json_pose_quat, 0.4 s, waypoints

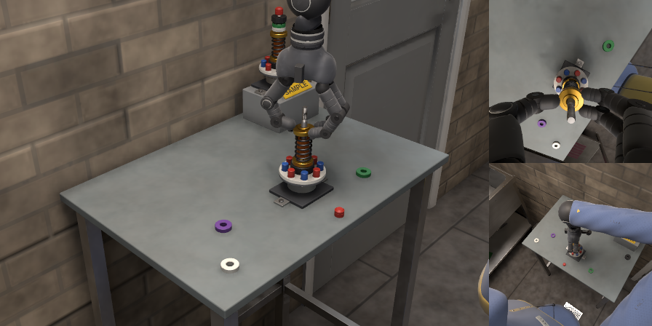R 570 48 137, 1 -1 -100, -94 -34 0, 31, tips 0 -28 157, 15 26 160, -15 25 159. Camera -57 929 686, 57 -65 -50, -75 -66 -1
{"arm": {"position": [0.570, 0.048, 0.137], "rotation": [0.002, 0.817, -0.576, 0.005], "gripper": 0.031, "thumb": [0.000, -0.028, 0.157], "index": [0.015, 0.026, 0.160], "middle": [-0.015, 0.025, 0.159]}}

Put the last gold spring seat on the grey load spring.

{"arm": {"position": [0.570, 0.047, 0.136], "rotation": [0.004, 0.817, -0.577, 0.005], "gripper": 0.036, "thumb": [0.000, -0.032, 0.158], "index": [0.015, 0.029, 0.160], "middle": [-0.015, 0.028, 0.160]}}
